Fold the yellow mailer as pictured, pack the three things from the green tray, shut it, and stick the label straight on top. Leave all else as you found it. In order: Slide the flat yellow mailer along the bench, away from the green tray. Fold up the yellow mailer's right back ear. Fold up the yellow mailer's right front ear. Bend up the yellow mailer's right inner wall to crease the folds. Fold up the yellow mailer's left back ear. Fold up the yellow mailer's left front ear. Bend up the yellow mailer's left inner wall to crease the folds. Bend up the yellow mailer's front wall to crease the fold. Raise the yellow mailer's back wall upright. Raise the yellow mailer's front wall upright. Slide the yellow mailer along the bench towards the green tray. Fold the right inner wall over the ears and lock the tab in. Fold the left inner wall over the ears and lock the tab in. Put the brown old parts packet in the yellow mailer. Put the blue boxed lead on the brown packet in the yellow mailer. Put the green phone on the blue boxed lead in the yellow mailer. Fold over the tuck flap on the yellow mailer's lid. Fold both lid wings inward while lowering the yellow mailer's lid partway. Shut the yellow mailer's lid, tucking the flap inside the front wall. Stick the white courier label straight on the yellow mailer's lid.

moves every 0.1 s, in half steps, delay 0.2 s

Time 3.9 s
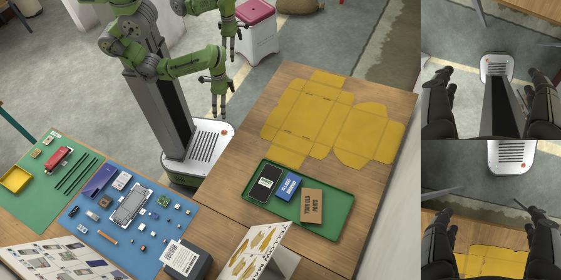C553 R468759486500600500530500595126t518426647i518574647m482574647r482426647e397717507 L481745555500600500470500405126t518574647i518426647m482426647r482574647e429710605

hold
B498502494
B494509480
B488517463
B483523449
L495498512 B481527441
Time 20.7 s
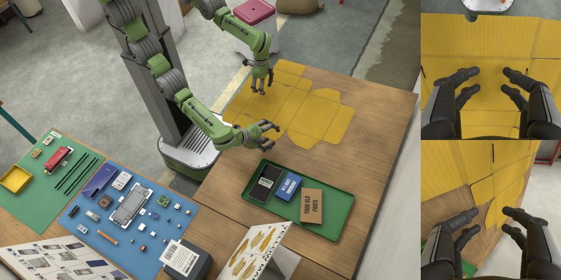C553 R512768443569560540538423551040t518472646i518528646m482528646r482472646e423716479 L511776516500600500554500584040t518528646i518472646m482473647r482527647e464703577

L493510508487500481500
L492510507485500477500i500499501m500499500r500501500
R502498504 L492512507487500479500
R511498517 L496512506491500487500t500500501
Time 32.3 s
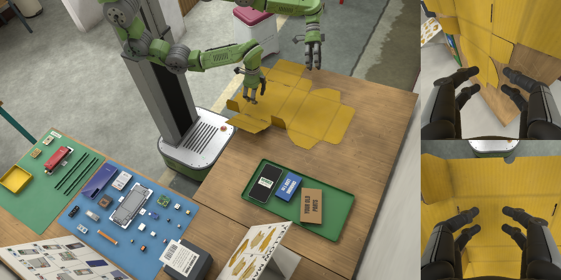C553 R501771501500600500554500584039t518472647i518528646m482528646r482472647e425719517 L568765530492560420531577555041t518528646i518471647m482472647r482528647e500704596

hold
R498500498 L494500498
hold
hold
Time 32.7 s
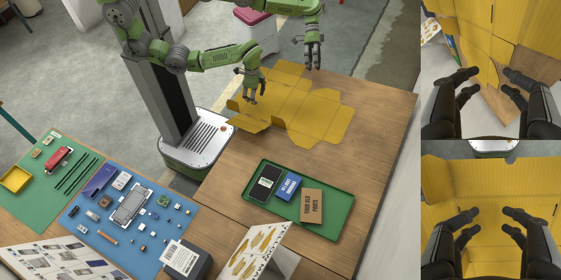C553 R500771501500600500554500584039t518472647i518528646m482528646r482472647e425719517 L567765530492560421531577555041t518528646i518471647m482472647r482528647e500704596

hold
hold
R498522500e504498498 L500512498e508508497
R498544500e502496500 L502526496e512514495
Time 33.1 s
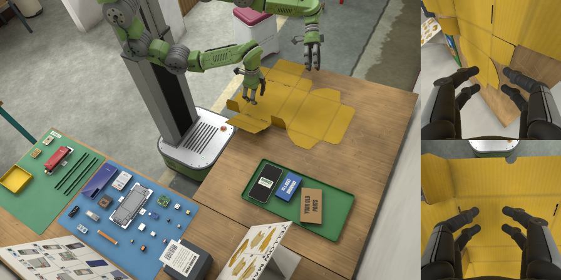C553 R500771500500600500554500584039t518472647i518528646m482528646r482472647e425719517 L567766529492560421531577555041t518528646i518471647m482472647r482528647e500704595

R498544500 L502532494500498500500
R498530500498498498500 L502530494
R494516502493498490500 L498518498
R490510503489500481500 L498504500
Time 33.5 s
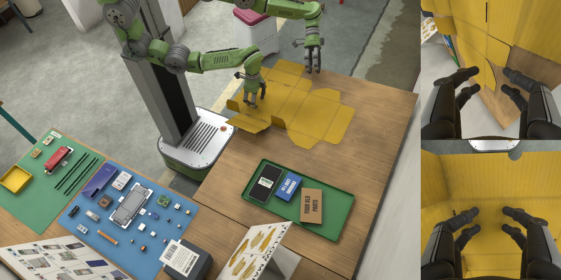C553 R501778500500600500554500584039t518472647i518528646m482528646r482472647e425719517 L568770528492560420531577555041t518528646i518471647m482472647r482528647e501707595

R490512503487500477500
R490512503487500477500t500500499 L496498496
R492512501491500485500 L489498483
Ri500501501 L480498471
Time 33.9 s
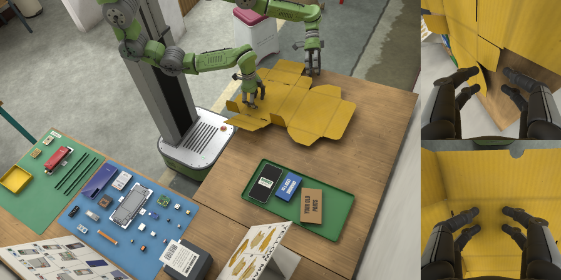C553 R500779501512599492554500584039t519472647i518528646m482528646r482472646e417723520 L568773528493560420531577555041t518528646i518471647m482472647r482528647e503707594

Re502522500 L476498464
Rt500502500i500498501m500497500r500504500e504522498 L476492464
Rt500505499i500492499m500491498r500509498 L479472479
Rt500508498i500488498m500487497r500513497 L482450493
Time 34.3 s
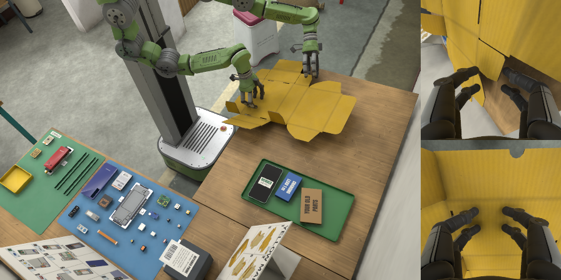C553 R500779501518598488554500584039t519472646i518528646m482528646r482472646e413726521 L565773523493560421531577556041t518528646i518471647m482472647r482528647e499708592

Rt500507499i500489498m500491498r500510498 L482444495
Rt500502500i500495500m500499500r500503500 L477450488
R498508500502500502500t500498501i500502501m500504501r500497501 L473458478502502502500
R498508500504500504500i500505502m500506502r500495502 L474468466502502504500t500499500
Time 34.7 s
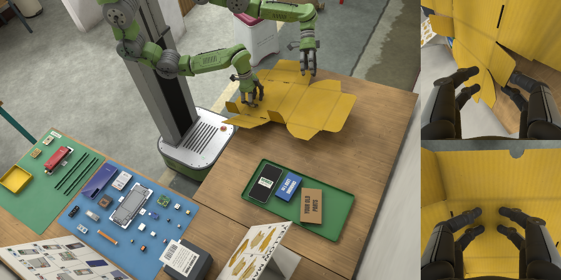C553 R500779501518598488554500584025t519478644i518519644m482517644r482481644e413727521 L561764520493560421531577556041t518529646i518471647m482472647r482528647e493709592

R498508500505500508500t500496502i500506502m500507502r500494502 L477484458503500508500t500498500
R500508500507500510500i500506502m500507502r500494502 L479500453505500512500
R500508498509500515500i500506502r500494502 L483516449507500514500t500497500
R500508498511500515500t500496501i500506501m500505501r500495501 L485530447509500515500
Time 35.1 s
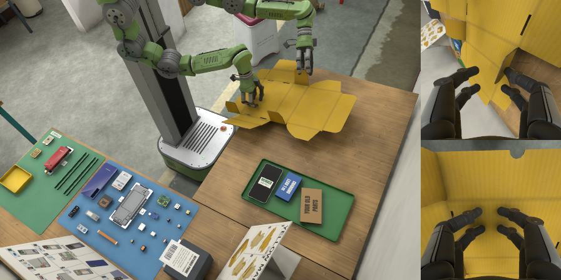C553 R500779501515598490554500584025t518478645i518519645m482519644r482481645e415726521 L555758514491562422529577557042t518530647i518471647m482472647r482528647e490708590

R498508498509500515500m500504501r500496501 L487540453509500513500
R498508498507500512500 L486544461507500510500
R496508498505500508500 L488540471505500508500
R496508500504500504500r500498500 L489536481504500504500
